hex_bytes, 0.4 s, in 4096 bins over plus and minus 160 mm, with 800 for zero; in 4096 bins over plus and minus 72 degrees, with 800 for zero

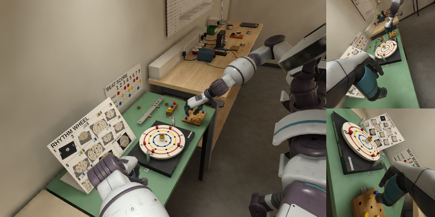R 149 837 1073, -15 94 32, -98 -10 -15, 11, tips 21 35 154, 23 80 155, 9 54 93. L -145 708 482, -1 100 1, -5 0 -100, 42, tips 22 -27 153, 34 -89 154, 9 -89 154. Base. Camera 923, -2 60 80, 100 4 0

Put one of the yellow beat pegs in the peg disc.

8647799E27FF7F77FBE72800800800800800800800800800800800800800800800A51800800800800800800800800800800800800
